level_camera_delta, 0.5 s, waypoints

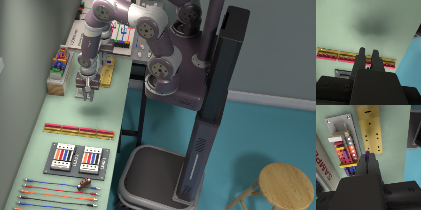R -125 1258 1470, -1 100 0, 100 1 -6, 6. L -164 1256 1222, 0 100 0, 100 0 -7, 15. Base. Camera 1378, 8 72 69, 99 -11 0

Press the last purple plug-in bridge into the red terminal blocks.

R422507474500500500497 L499501500500500500500 B500500500
